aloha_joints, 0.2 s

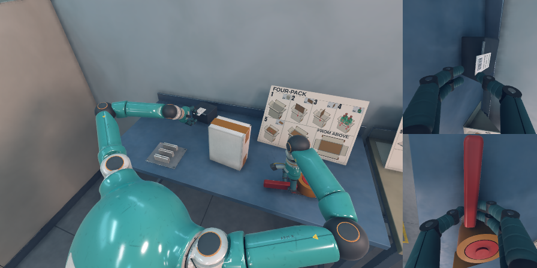R joints 121 81 -75 101 -82 93 -167, 545 -281 888, 7 -6 -100, 82 58 3, 16, tips 0 -16 145, 12 18 147, -12 16 146. L joints 123 96 -86 121 -127 60 74, 631 323 934, 79 9 -61, 61 6 79, 22, tips 0 20 146, 12 -19 147, -12 -19 147. Torso joints 323. Base. Camera -61 -374 1624, 56 53 -64, 65 -76 -5
[2.140, 1.674, -1.506, 2.108, -2.221, 1.052, 1.287, 0.17, 0.000, 0.020, 0.146, 0.012, -0.019, 0.147, -0.012, -0.019, 0.147, 2.106, 1.409, -1.317, 1.760, -1.432, 1.630, -2.918, 0.13, 0.000, -0.016, 0.145, 0.012, 0.018, 0.147, -0.012, 0.016, 0.146, 0.323, 0.000, 0.000, 0.000]

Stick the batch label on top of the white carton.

[2.118, 1.648, -1.507, 2.006, -2.197, 0.992, 1.214, 0.17, 0.000, 0.020, 0.146, 0.012, -0.019, 0.147, -0.012, -0.018, 0.147, 2.105, 1.409, -1.318, 1.761, -1.433, 1.629, -2.918, 0.02, 0.000, -0.014, 0.144, 0.012, 0.016, 0.146, -0.012, 0.014, 0.145, 0.323, 0.000, 0.000, 0.000]
